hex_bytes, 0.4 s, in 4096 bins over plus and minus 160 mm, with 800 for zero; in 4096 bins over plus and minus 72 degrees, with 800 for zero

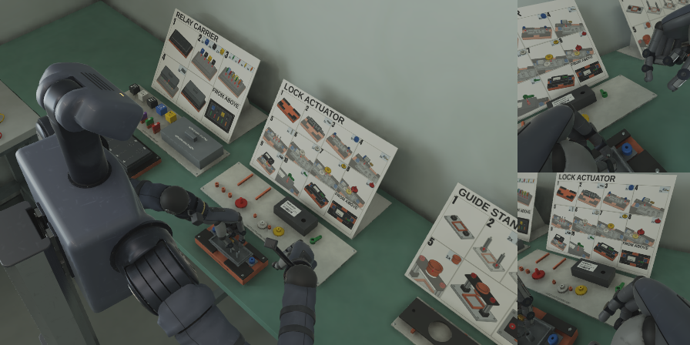R 49 1265 873, -46 81 36, 61 0 79, 14, tips 15 26 124, 15 67 125, 6 43 74, -10 40 66, -21 39 60. L -66 1311 949, 30 89 -35, -87 10 -49, 0, tips 16 -39 124, 16 -55 125, 6 -44 69, -10 -41 61, -21 -40 56. Camera 1388, 0 73 68, 100 1 0

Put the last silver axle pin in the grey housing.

800800800800800800DA18008008008008008008008008008008008008008008007F481B81782A83D80FFFF800800800800800800800800800800800800800800800
